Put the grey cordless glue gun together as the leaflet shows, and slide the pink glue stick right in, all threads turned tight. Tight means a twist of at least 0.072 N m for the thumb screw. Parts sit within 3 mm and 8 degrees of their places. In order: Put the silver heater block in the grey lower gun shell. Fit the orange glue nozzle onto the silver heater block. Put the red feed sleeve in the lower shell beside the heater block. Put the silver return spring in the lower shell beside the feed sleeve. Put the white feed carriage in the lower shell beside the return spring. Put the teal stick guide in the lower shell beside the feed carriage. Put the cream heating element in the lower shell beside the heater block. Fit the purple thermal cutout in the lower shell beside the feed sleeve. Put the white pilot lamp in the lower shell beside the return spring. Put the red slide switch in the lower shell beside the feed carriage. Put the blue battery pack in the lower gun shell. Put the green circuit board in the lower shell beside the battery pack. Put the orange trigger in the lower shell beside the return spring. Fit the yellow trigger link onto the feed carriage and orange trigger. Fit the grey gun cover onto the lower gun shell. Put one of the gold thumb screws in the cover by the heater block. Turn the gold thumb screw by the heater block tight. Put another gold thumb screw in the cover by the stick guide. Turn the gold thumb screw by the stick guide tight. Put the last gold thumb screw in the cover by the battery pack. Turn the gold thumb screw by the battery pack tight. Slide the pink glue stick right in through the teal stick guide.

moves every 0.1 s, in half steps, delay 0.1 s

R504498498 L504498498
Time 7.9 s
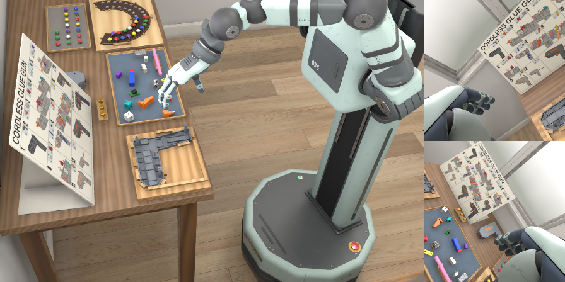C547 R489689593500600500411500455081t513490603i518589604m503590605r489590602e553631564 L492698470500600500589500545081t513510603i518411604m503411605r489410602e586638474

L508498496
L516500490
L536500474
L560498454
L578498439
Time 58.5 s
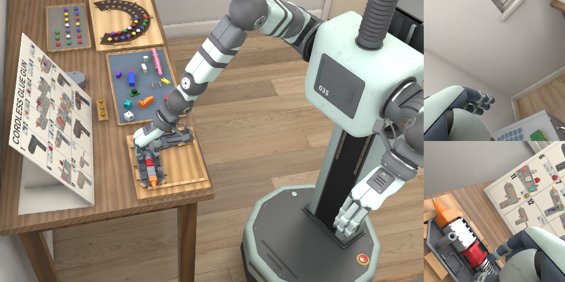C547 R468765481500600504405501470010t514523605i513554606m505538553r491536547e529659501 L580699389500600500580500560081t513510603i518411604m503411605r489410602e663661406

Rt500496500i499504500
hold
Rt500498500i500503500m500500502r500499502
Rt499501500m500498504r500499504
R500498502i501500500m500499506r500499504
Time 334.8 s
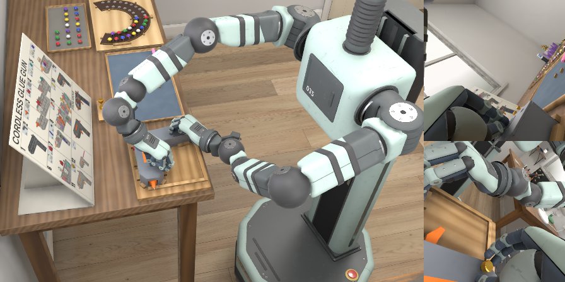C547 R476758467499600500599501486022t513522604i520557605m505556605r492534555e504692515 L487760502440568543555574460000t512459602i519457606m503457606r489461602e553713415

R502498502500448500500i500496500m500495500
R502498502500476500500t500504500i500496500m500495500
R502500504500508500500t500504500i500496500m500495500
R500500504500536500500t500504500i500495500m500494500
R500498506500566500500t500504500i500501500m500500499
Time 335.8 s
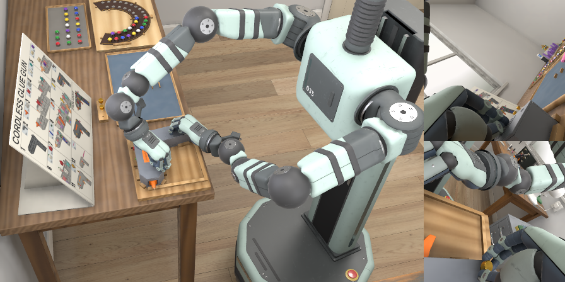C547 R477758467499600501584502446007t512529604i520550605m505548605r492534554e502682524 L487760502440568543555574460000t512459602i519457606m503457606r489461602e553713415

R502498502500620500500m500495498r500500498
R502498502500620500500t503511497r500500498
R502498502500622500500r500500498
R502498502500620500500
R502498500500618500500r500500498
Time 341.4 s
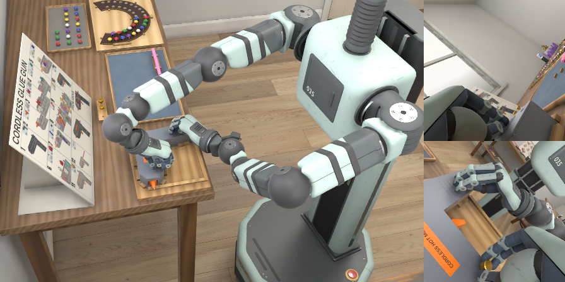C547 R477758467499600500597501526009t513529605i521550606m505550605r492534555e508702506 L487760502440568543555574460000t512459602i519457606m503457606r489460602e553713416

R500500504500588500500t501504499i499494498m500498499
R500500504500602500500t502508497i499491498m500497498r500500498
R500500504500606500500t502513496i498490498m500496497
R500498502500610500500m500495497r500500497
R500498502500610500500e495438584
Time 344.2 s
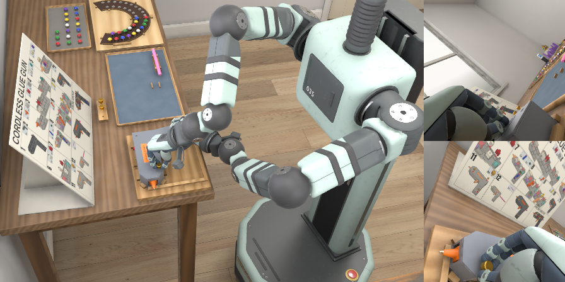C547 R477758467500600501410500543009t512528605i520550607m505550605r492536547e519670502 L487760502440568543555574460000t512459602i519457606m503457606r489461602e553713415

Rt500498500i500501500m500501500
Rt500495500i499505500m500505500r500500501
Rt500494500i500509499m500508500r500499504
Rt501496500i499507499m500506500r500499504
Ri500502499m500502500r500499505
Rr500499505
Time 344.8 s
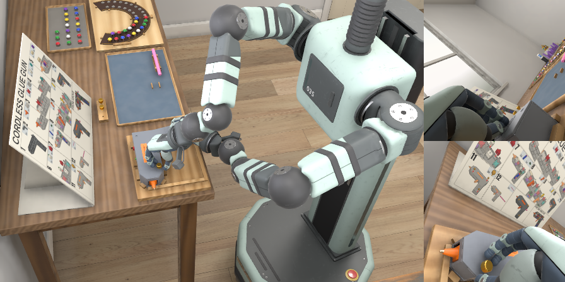C547 R477758467500600501410500543023t512523605i520558606m505557605r492535551e519670502 L487760502440568543555574460000t512459602i519457606m503457606r489461602e553713415

Ri500498500
R498500502500484500500
R498500502500460500500
R498500502500428500500
R498498502500402500500
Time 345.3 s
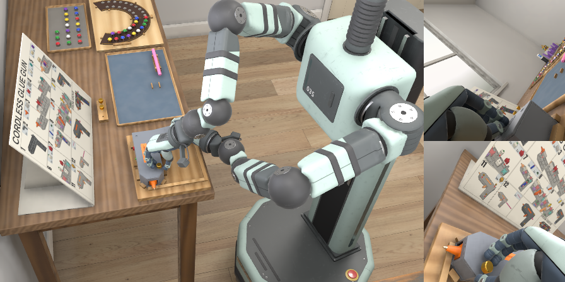C547 R477758467501600501403500525021t513523605i520556606m505557605r492534555e518668505 L487760502440568543555574460000t512459602i519457606m503457606r489460602e553713416

R500498504500388500500
R500500504498384498500
R498500502498386498500
R498500502498388500500
R498498500500384500500
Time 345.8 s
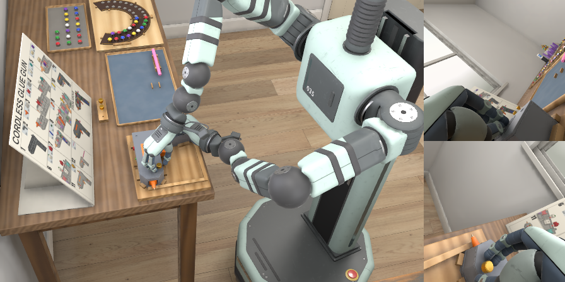C547 R477758468501600502426502433021t513522605i520556606m505557605r492534555e510661530 L487760502440568543555574460000t512459602i519457606m503457606r489460602e553713415

R496500500500382500500
R496500500498380500500
R498500502498380500500
R498500500500380500500
R500500500500382500500
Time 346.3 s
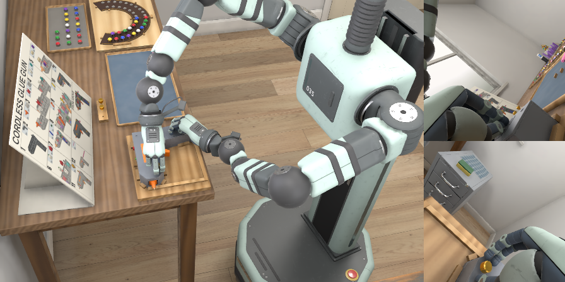C547 R477758468499600501523501403021t513522605i520556606m505557605r492534555e504668538 L487760502440568543555574460000t512459602i519457606m503457606r489461602e553713415

R502500500500380500500
R502500502500380500500
R502500502502382500500
R502500502502382500500
R502500502502392500500t500503500i500496500m500497500e529600416
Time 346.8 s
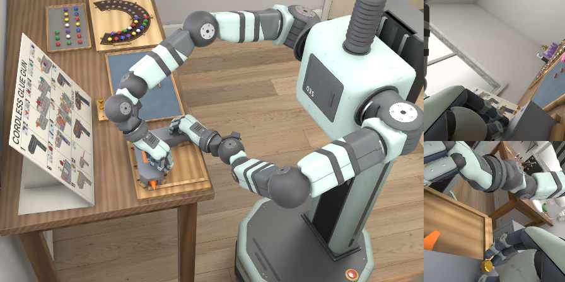C547 R476758467498600500597502474021t513522605i520556606m505557605r492534555e502686520 L487760502440568543555574460000t512459602i519457606m503457606r489460602e553713415

R502500502502416498500t500505500i500494500m500495500e536578430
R502498502500444498500i500494500m500495500
R502498502500474500500t500505500i500494500m501500500
R500498504500502502500t500505500i500497500m500502500
R500498506500530502500t500505500i500499499m500502500
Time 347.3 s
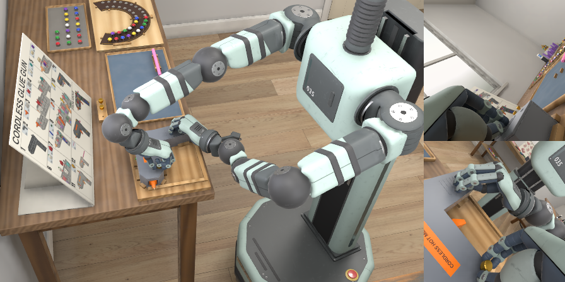C547 R477758467499600500596501528011t513528605i520551606m505553605r492534555e509703505 L487760502440568543555574460000t512459602i519457606m503457606r489460602e553713416

R500500506500558500500t500501500i500496499m500498500
R500500504500584500500t501505498i499493498m500496499
R500498504500602500500t502509496i498492498m500494498r500500498
R502498502498608500500t503511496i498492497m500495498
R502498500498608500500t503509497m500497499r500500497
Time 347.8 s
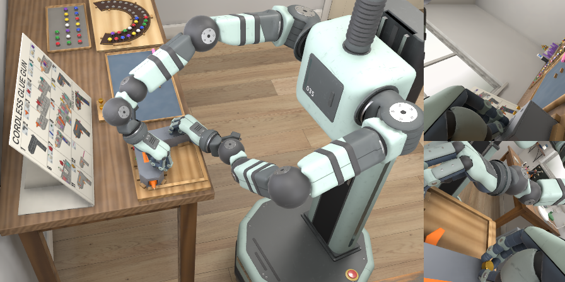C547 R476758468499600501593502463007t512530604i520549606m505551605r492534554e503688517 L487760502440568543555574460000t512459602i519457606m503457606r489460602e553713415

R500498500498608500500t503508498i499494498m500498499
R500498500500606500500t502507498r500500498e501448576
R500498500500606500500t502508497r500500498
R500498500500606500500t502509497r500500498
R500498500498608502500t503511497i498493498m500497499r500500498
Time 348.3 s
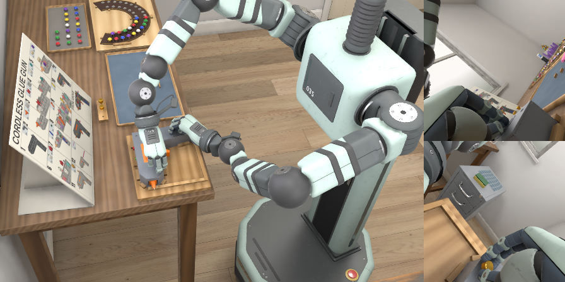C547 R477759468500600502523502403007t512530604i521549606m505550605r492534551e502672537 L487760502440568543555574460000t512459602i519457606m503457606r489460602e553713415

R500498500500608502500r500500498
R500500500500608500500r500501498
R500500498500608500500
R500500500500608502500t503506498i499494498m500498499
R500500500500608502500r499501499
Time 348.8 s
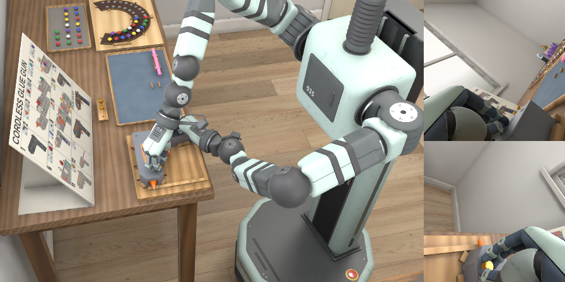C547 R477759468501600502432502426007t512530604i520549606m506551605r492535548e507663537 L487760502440568543555574460000t512459602i519457606m503457606r489460602e553713415

R498500500500608500500t503507497
R498500500500608500500
R500500500500608500500t503510497r500501500
R500500502500602500500t503511497i498494498e527546412
R500500502500580500500m499497499
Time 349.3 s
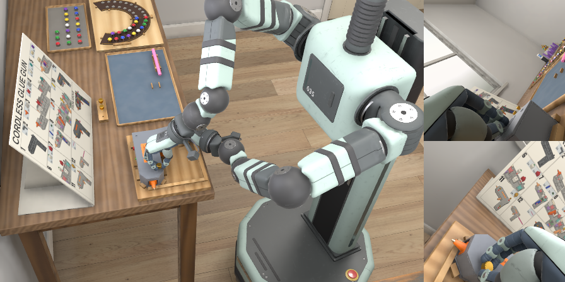C547 R477758467501600501401501513007t512530604i521548606m506550604r491536547e515665512 L487760502440568543555574460000t512459602i519457606m503457606r489460602e553713415

R502500502500554500500
Rt504509497m500498499e514512472
R500500504500508500500t503507498i499494498m500499499
hold
hold
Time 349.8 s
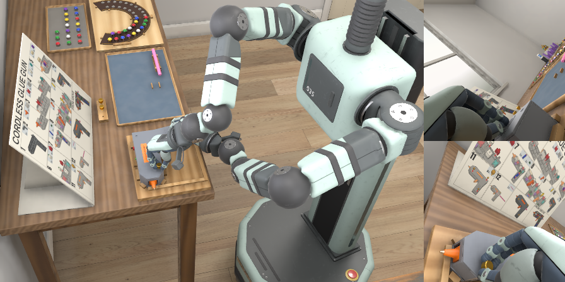C547 R477758467500600500410500544007t513530604i521549606m505551604r491536547e519670502 L487760502440568543555574460000t512459602i519457606m503457606r489460602e553713416

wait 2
R498500504
Rt503508497
hold
Rt503510497i498493498m500498500
Rt503511496i498493497
Rt502509497i498494498
Rt501503499i499498499m500500499
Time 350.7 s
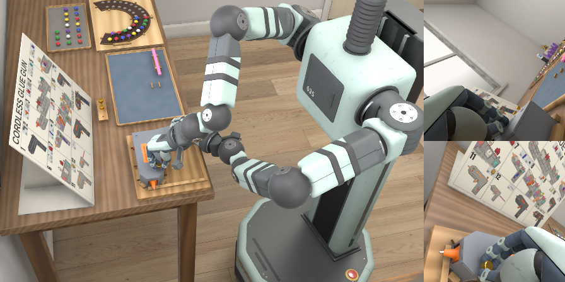C547 R477758467500600500410500544006t513530604i521548606m505550604r491536547e519670502 L487760502440568543555574460000t512459602i519457606m503457606r489460602e553713416

Rt500499500i500501500m500501500
hold
Ri500501500m500502500
Rt500499500i500501500m500502500
Rt500498500i500503500m500504500
Rt500494500i500507500m500506501r500499502
Rt500495500i499508500r500498505
Rt500497500i499504500m500502501r500498506
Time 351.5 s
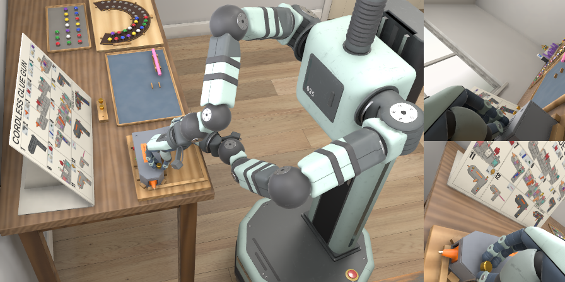C547 R477758468500600501410500544016t513525604i521553606m505555604r491536548e519670502 L487760502440568543555574460000t512459602i519457606m503457606r489460602e553713416

R500500502500496500500r500499505
R500500502500476500500r500499503
R500500502500450500500r500500502
R498500502500420500500
R498502502500396498500
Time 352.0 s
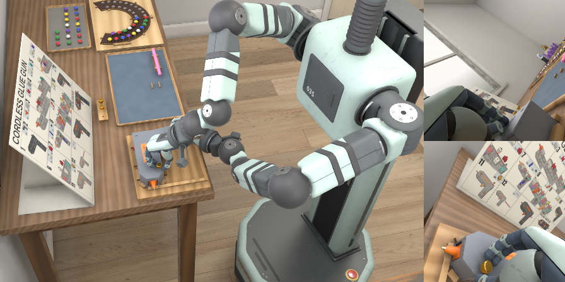C547 R477758468500600501404500527022t513522604i520557606m505557605r491534554e518667506 L487760502440568543555574460000t512459602i519457606m503457606r489460602e553713416

R500502502500386498500
R500502502500386500500
R500502502498386500500i501499499
R500502502498386498500e463520596
R498500500500384498500
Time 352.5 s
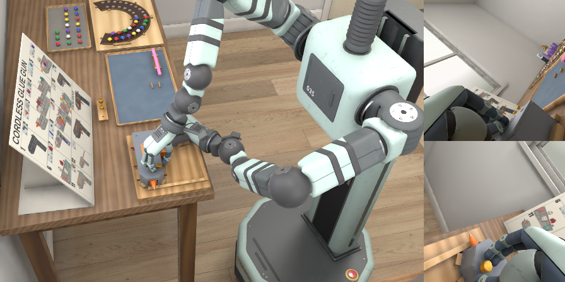C547 R477759468500600502423501436021t513522604i520556605m505557605r491534555e509661531 L487760502440568543555574460000t512459602i519457606m503457606r489460602e553713415

R498500500500380500500
R498500498498378500500m501501500
R500500498498380500500
R500500500498380500500i499501501
R500500500500380500500
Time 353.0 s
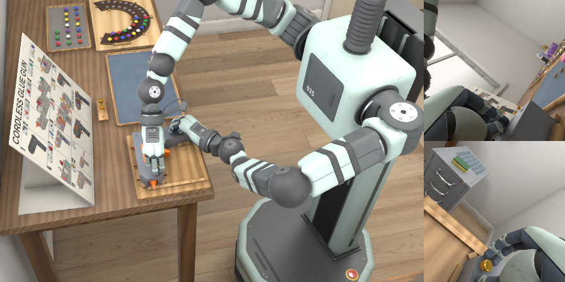C547 R477759468500600501518501402021t513522604i520556605m506557605r491534555e503669538 L487760502440568543555574460000t512459602i519457606m503457606r489460602e553713415

R502500500500380500500
R502500500500380500500
R502500502500380500500
R502500502502382500500t500501500i500498500m499499500e523604410
R502500502502400500500t500504500i500494500m499496500
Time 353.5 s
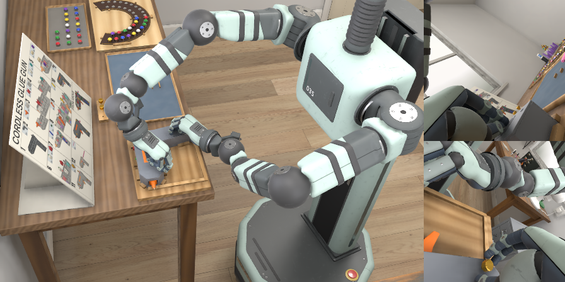C547 R476759467499600500595501470022t513522604i520557606m506557605r491534555e503688518 L487760502440568543555574460000t512459602i519457606m503457606r489460602e553713415

R504500500502424500500t500505500i500493499m500495500e532574436
R502500502500454500500i500493499m500495500e522542460
Rt500504500i500498499m500495500
R500500504500512500500t499504500m500495500
R500500504500536500500t499505500m500501500
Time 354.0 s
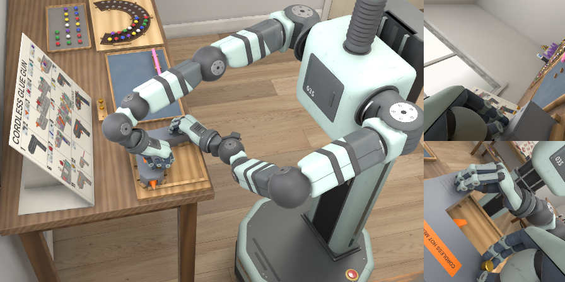C547 R476758467499600500596501528012t513527605i520552606m505551605r491534555e509702505 L487760502440568543555574460000t512459602i519457606m503457606r489460603e553713416

R500500504500566500500t500505500i500499500
R500500504500592500500t501503499m500497499
R500500504500606500500t502506498i499497499m500493498r500500499
R502500502500608498500t503509496i499494498m500491497r500500497
R502500502500608498500t503510496
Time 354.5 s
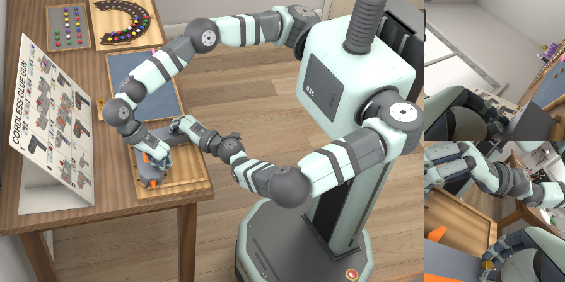C547 R476758467498600501594502467008t512531605i520551605m505551605r491534555e503687519 L487760502440568543555574460000t512459602i519457606m503457606r489460602e553713415

R500500502500608500500m499494497e497438582
R500500502500608500500m499495498r500500498
R500500502500608500500r500500498
R500500500500606502500r500500498
R500500500500608502500
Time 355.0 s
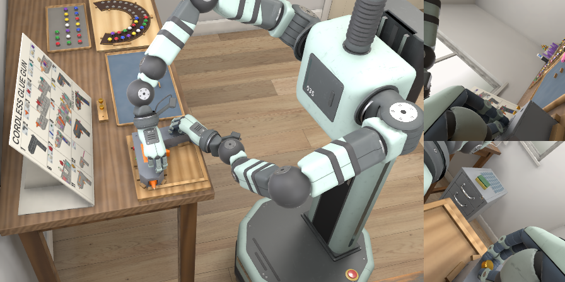C547 R477759468500600502526502403006t513531604i520550605m505549605r491534551e502671538 L487760502440568543555574460000t512459602i519457606m503457606r489460602e553713415

R500500500500608500500r500501498
R500500500500608500500
R500500500500608502500t501508498i499497499m500497499r500501498
R500500500500608502500t501507498
R500500500500608500500r500501499
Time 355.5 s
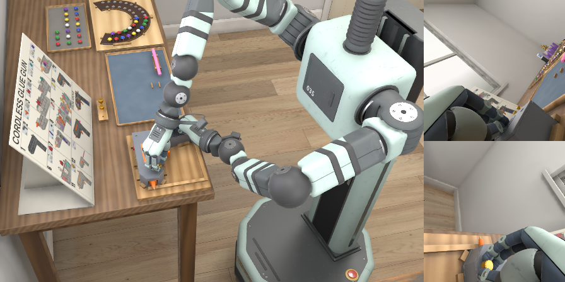C547 R477759468501600502435502424006t513530604i520550605m505549605r491535548e507663536 L487760502440568543555574460000t512459602i519457606m503457606r489460602e553713415

R498500500500610500500
R498500500500610500500t501508497
R498500500500610502500t501510497i499496499
R500500502500594502500t502511496m500496498
R500500502500572500500t502512496r500500499
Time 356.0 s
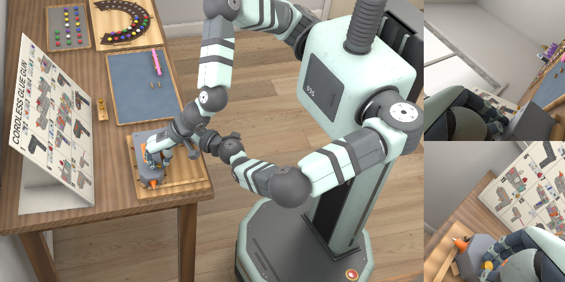C547 R477758468501600501401501510007t512530604i520550605m505548605r491536547e515666511 L487760502440568543555574460000t512459602i519457606m503457606r489460602e553713416

R500500502500544498500
Ri499496498
R498500504500504500500
hold
Rt502510497i499496499m500496499
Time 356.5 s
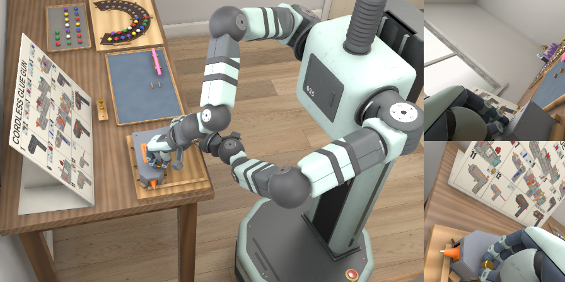C547 R477758467501600501410500544007t513530604i520550605m505549605r491536547e518671502 L487760502440568543555574460000t512459602i519457606m503457606r489460603e553713416

Rt501504499i500498500m500498500
Rt499500500i501500500m500501500
Rt500499500i500501500
R500500502m500502500
Ri499502500
Rt500499500i500503500m500502500
Rt500495500i500505500m500506500r500499501
Rt500494499r500499504
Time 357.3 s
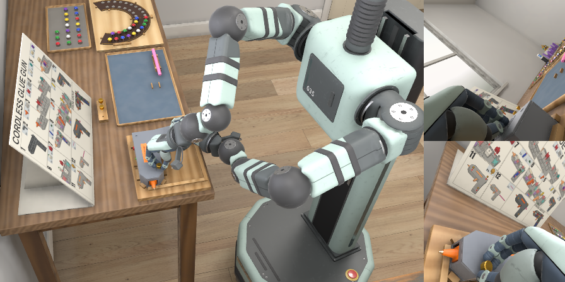C547 R477758468501600501410500544011t513528605i520553605m505551605r491536546e518671502 L487760502440568543555574460000t512459602i519457606m503457606r489460603e553713416

Rt500496500i500502500r500498506
Rr500499506
R500500502500482500500r500499505
R498500502500456500500
R498500502500424500500
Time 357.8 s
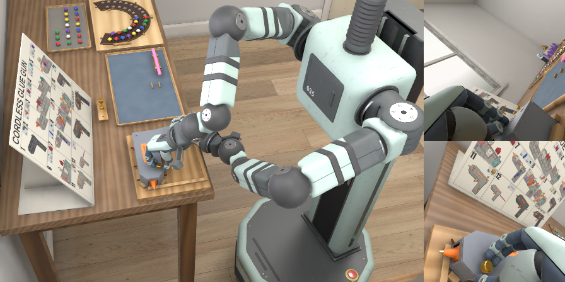C547 R477758468501600501409500540021t512522605i520556605m505556605r491534554e518670503 L487760502440568543555574460000t512459602i519457606m503457606r489460603e553713416

R498500502500398500500
R500500504500386500500
R500500504498386498500
R498500502498386498500
R498500502498386500500
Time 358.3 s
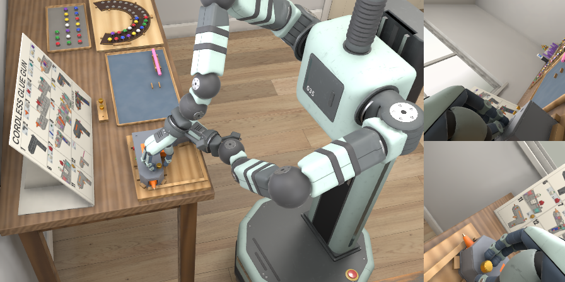C547 R477759468501600502410502457021t512522605i520556605m505556605r491534555e511661525 L487760502440568543555574460000t512459602i519457606m503457606r489460603e553713416

R498500502498386500500
R498500500500382500500
R498502500500380500500
R498500500500380500500
R498500502500380500500
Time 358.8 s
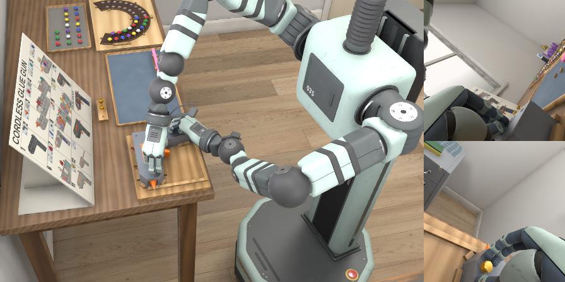C547 R477759468500600502491502400021t512522605i520556605m505556605r491534555e504666539 L487760502440568543555574460000t512459602i519457606m503457606r489460602e553713415

R500502500500382500500
R502502500500380498500
R502500500500380498500
R500500502500392500500
R502500502500416500500
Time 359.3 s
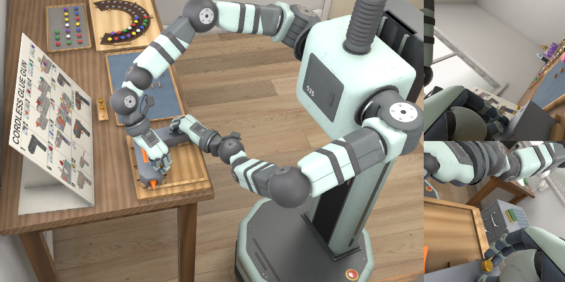C547 R476759467499600500584501445021t513522605i520556605m505556605r491534555e502682524 L487760502440568543555574460000t512459602i519457606m503457606r489460602e553713415

R502500502502448500500
R502500502502478500500
hold
hold
hold
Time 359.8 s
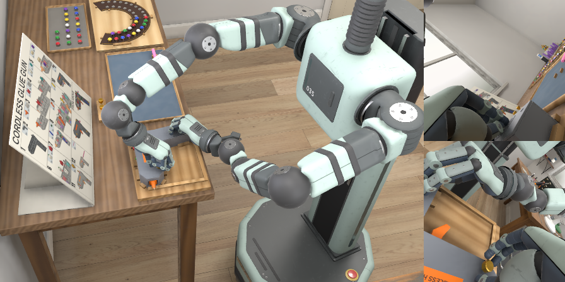C547 R476758467499600501599502485021t513522605i520556605m505556605r491534555e504692515 L487760502440568543555574460000t512459602i519457606m503457606r489460602e553713416

hold
R502500502
hold
R502500500
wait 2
Rt500502500m500499500
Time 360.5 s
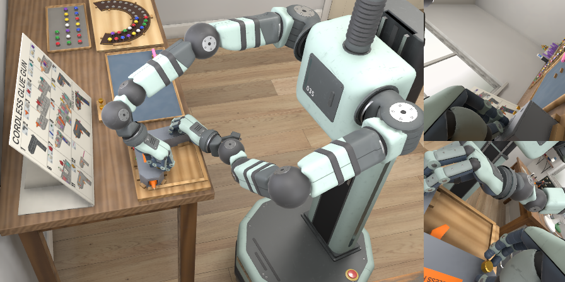C547 R476758467499600501599502484021t513522605i520556605m505556605r491534555e504692515 L487760502440568543555574460000t512459602i519457606m503457606r489460602e553713415

R502498504498498500500t500505500i500496500m500495500
Rt500505500
Rt500505500m500495500
Rt500505500i500496500m500495500
R500500502500504500500t500505500m500495500
R500500502500516500500t500500499i500496501m500501500
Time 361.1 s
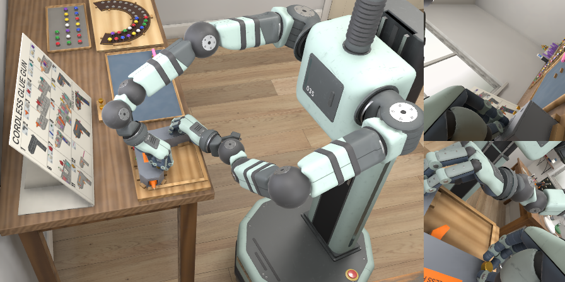C547 R477758467499600500599501485010t513528605i520552605m505550605r491534555e503691515 L487760502440568543555574460000t512459602i519457606m503457606r489460602e553713415

R500500502500534500500t500500499m500501499
R500500502500556498500t501511496i499496498m500493497
R500498502500570498500t502520493i499493496m500489495r500500498
R500498502500578500500t502520493m499489496
R502498502500580500500i498493497r500500497e500446560
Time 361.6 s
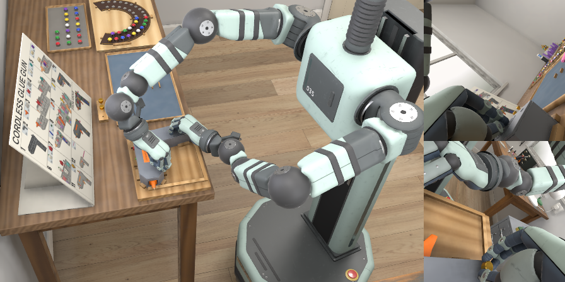C547 R477758468499600501587501451006t512530604i520549605m505549605r491534555e502683523 L487760502440568543555574460000t512459602i519457606m503457606r489460602e553713415

R502498502500582500500
R502498502500580500500t502519492i498491497m500490495r500500498
R500498500500580500500t503521491i499490496m500488494r500500498
R500498500500580500500t502517493i499491497m501490495r500500498
R500498500500580500500r500501498
